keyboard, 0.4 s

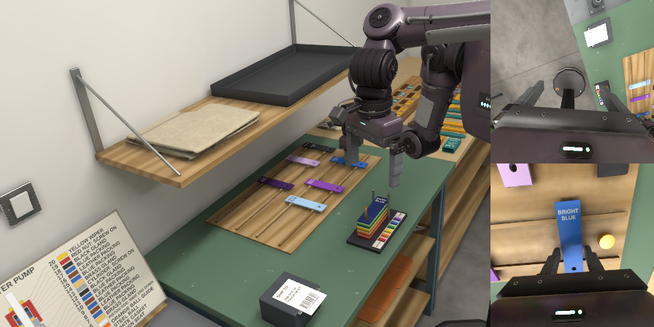R 312 880 1581, 0 100 0, 62 0 79, 47. L 199 464 791, 0 100 0, -45 0 89, 110. Base. Camera 909, -6 47 88, 99 13 0

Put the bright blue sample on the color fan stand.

R> x39
